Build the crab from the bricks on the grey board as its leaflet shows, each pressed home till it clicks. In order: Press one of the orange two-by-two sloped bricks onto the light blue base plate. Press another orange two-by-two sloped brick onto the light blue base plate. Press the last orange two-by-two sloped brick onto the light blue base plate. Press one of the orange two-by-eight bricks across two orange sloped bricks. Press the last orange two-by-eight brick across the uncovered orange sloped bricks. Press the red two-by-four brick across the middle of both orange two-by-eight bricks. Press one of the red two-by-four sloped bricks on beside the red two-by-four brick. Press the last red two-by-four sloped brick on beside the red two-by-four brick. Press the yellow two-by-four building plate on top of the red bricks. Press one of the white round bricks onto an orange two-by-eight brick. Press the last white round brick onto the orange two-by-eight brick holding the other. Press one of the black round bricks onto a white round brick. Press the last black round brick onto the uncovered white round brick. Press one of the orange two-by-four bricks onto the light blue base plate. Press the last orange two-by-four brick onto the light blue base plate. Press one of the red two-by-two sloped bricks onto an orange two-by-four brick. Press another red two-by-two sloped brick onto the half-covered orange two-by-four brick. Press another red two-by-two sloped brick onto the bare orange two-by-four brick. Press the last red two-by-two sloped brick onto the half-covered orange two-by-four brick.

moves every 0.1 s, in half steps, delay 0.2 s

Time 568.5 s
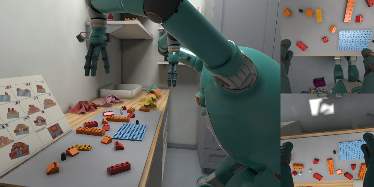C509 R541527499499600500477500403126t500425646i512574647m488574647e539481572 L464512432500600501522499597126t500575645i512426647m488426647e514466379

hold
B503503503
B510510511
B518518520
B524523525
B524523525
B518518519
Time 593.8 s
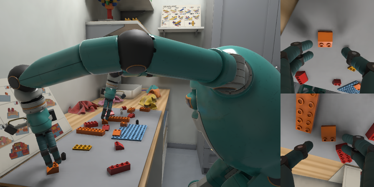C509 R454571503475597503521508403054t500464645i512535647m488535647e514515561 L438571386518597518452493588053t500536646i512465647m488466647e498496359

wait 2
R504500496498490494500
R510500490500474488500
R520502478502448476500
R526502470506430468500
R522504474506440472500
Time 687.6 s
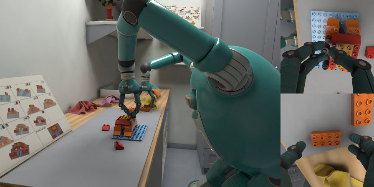C509 R509571572500600500409500542082t500450646i512549647m488548646e576491596 L492560464513599495402514516002t500510645i512488646m488495646e498464404

L498512500
L500514500
L500512500
hold
hold
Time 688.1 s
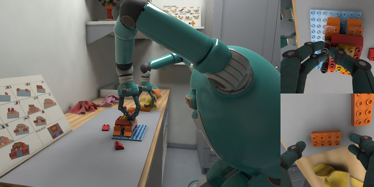C509 R509571572500600500409500542082t500450646i512549647m488548646e576491596 L492562464515599495403516516001t500510645i512488646m488495646e496466404

R502514500t500505500i500496500m500496500 Lt500492497i500511495
R504526498t500506500i500495500m500495500 Lt500497499i500504499
R504528498i500495500m500495500 L502502500t500501500i500499500m500499500
R500522500i500495500m500495500 L504496500t500503500i500498500m500498500
R500514500i500495500m500495500 L506490502t500504500i500497500m500496500
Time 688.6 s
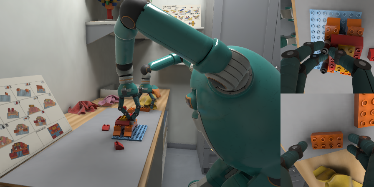C509 R509576572500600500409500542073t500455646i512545646m488544646e575492596 L492562464515599495403516516003t500510645i512486647m488495646e496466404

R500506500t500501500i500495500m500495500 L506482502t500504500i500497500m500495500
Rt500504500i500495500m500495500 L510474498502500504500t500512500i500488499m500480500
Ri500495500m500495500 L516472494504500508500t500514500i500487499m500480500
Rt500505500i500495500m500495500 L526480490506502514500i500491500e520470476
Rt500501500i500495500m500495500 L534492488508502518500m500492500e516480472
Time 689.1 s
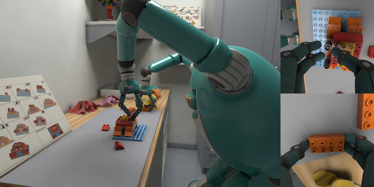C509 R509578572500600500409500542063t500458646i512538647m488538647e575492597 L494557463512599497402513516026t500522645i512476646m488480646e499462402

R500494500t500502500i500499500m500499500 L528500490506500516500e506492476
R500488500t500508499i500496500m500496500 L516504494504500508500e498504486
R498482500t500514498i500492499m500492499 L506510498502500502500t500501501e492512492
R500480500t500515497i500490498m500490498 L502516500e490516498
R500476500t500514498i500488498m500488498 L498518500e490514502
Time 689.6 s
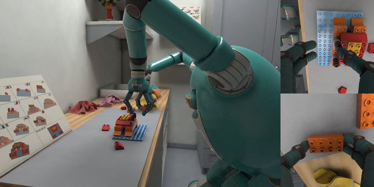C509 R509575572500600500409500542060t500460646i512537647m488536647e575492596 L500557461502600501402501517038t500528645i512472647m488472646e500460397

R500476500t500514498 L500520500e492512506
R500482500 L500526500
R500490502 L502528500t500503501
L504528500t500505502
L504524498t500506503
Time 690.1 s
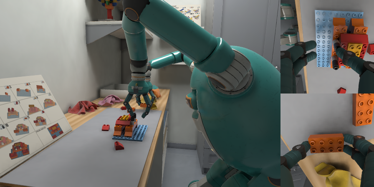C509 R510570572500600500409500542059t500461645i512536647m488536647e577490596 L499559462499600502401499517035t500525643i512472647m488472646e499462397

L504502498t500507504
L504484498t500508504
L502482500t500507503
Lt500502501
Lt500498499
